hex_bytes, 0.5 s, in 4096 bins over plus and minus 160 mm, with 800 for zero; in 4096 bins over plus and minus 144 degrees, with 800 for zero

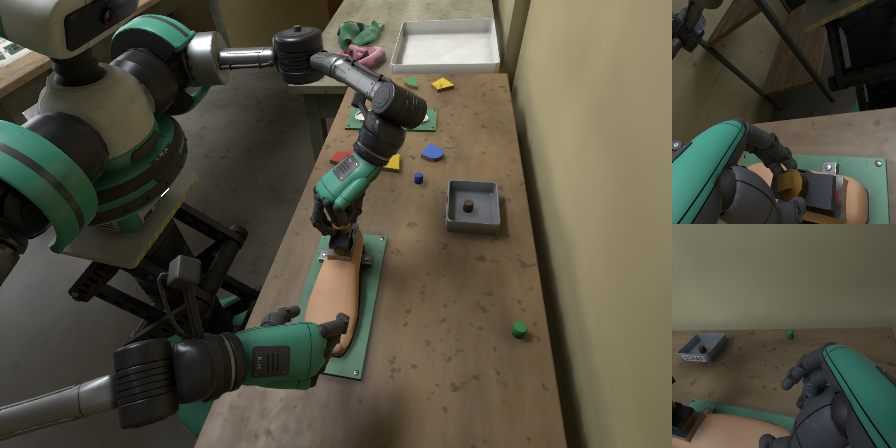R -76 451 286, 18 64 75, 97 0 -23, 33, tips 15 14 124, 15 79 126, 6 44 74, -10 40 66, -21 40 59. L -44 480 490, -1 100 -3, 92 2 39, 27, tips 17 -25 124, 25 -67 127, 7 -68 126, -9 -42 56, -22 -42 51. Base. Camera 595, -8 70 71, 99 11 0

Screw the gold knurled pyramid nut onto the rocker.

800800800800800800A848008008008008008008008008008008008008008008007FD7F37E77ED7FC4C18D27E485C8047F37747EC80179F7F680181A84E7FB810836800800800
